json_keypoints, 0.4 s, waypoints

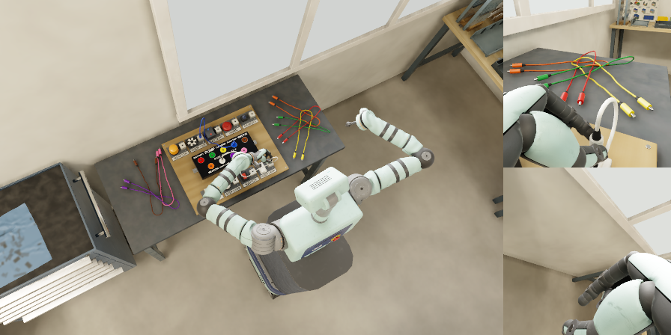R 358 -501 1061, -17 -19 -97, 77 -64 0, 11, tips 13 23 104, 13 55 105, 5 37 63. L 426 -38 896, -51 -49 -70, -68 73 -1, 0, tips 13 -31 104, 13 -50 105, 6 -37 53. Base. Camera -64 488 2694, 26 -22 -94, -47 -88 7
{"right": {"points": [378.3, -477.3, 1177.0, 346.4, -490.7, 1061.1, 369.9, -510.4, 1061.0], "thumb": [12.8, 22.9, 104.2], "index": [12.6, 55.5, 105.4], "middle": [5.2, 36.7, 62.8]}, "left": {"points": [487.3, 20.5, 980.4, 419.0, -31.1, 895.7, 432.8, -45.8, 896.0], "thumb": [12.9, -30.7, 104.0], "index": [13.2, -49.8, 105.0], "middle": [5.8, -37.1, 53.0]}, "base": [0.0, 0.0, 0.000]}

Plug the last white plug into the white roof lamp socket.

{"right": {"points": [376.8, -477.3, 1176.8, 345.2, -490.5, 1060.7, 369.3, -510.6, 1060.7], "thumb": [12.7, 22.5, 104.2], "index": [12.9, 55.8, 105.8], "middle": [5.1, 37.3, 62.2]}, "left": {"points": [486.3, 19.7, 971.7, 419.1, -31.2, 885.7, 432.8, -45.7, 886.0], "thumb": [14.9, -52.2, 95.0], "index": [17.0, -29.1, 96.0], "middle": [5.7, -37.1, 52.9]}, "base": [0.4, 0.1, 0.000]}
